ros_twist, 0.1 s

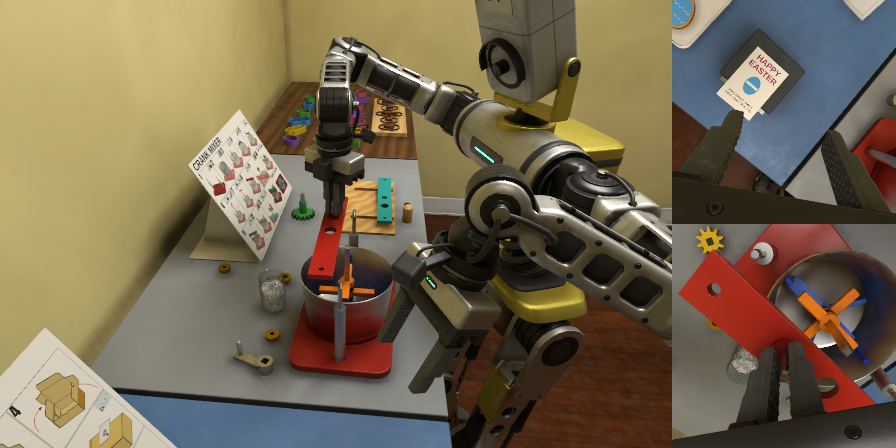R 389 -63 246, 0 0 -100, -63 78 0, 10. L 408 389 299, 38 -1 -92, 17 -98 8, 64. Base. Camera 567 745 705, -19 -84 -52, -98 22 0

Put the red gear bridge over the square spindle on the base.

right_twist: {linear: {x: -0.091, y: 0.037, z: -0.007}, angular: {x: 0.07, y: -0.07, z: -0.07}}
right_gripper: {position: 0.000}
left_twist: {linear: {x: 0.000, y: 0.000, z: 0.000}, angular: {x: 0.00, y: 0.00, z: 0.00}}
left_gripper: {position: 0.064}
cmd_vel: {linear: {x: 0.000, y: 0.000}, angular: {z: 0.00}}
